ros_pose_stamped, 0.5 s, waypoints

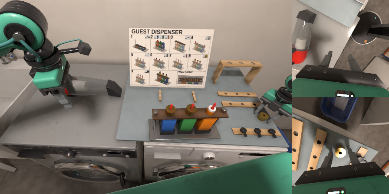R 360 -618 37, -1 0 -100, -94 -34 1, 50. L 443 158 251, 0 0 -100, -100 -3 0, 54. Base. Camera 130 -17 569, 64 -13 -76, -20 -98 0
right_pose: {position: {x: 0.3601, y: -0.6181, z: 0.0373}, orientation: {x: 0.819, y: -0.574, z: -0.004, w: 0.003}}
right_gripper: {position: 0.0498}
left_pose: {position: {x: 0.4429, y: 0.1579, z: 0.2511}, orientation: {x: -0.716, y: 0.698, z: 0.002, w: 0.001}}
left_gripper: {position: 0.0540}
base: {forward: 0.0000, left: 0.0000, turn_left: 0.000}

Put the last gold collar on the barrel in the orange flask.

right_pose: {position: {x: 0.3602, y: -0.6174, z: 0.0284}, orientation: {x: 0.819, y: -0.574, z: -0.003, w: 0.001}}
right_gripper: {position: 0.0238}
left_pose: {position: {x: 0.4428, y: 0.1579, z: 0.2513}, orientation: {x: -0.716, y: 0.698, z: 0.001, w: 0.001}}
